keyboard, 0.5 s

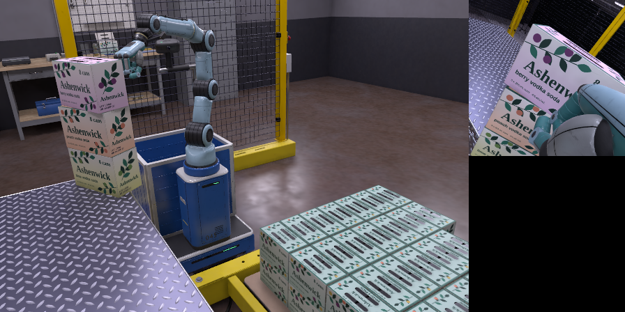R -409 268 1456, -3 98 -19, -53 -18 -83, 0, tips 41 78 121, 25 50 76, 6 48 76, -12 45 70, -26 44 65. Camera 1485, -2 38 92, 100 4 0

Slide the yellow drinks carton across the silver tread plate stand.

> a1 f118 s16 i1 q1 j2
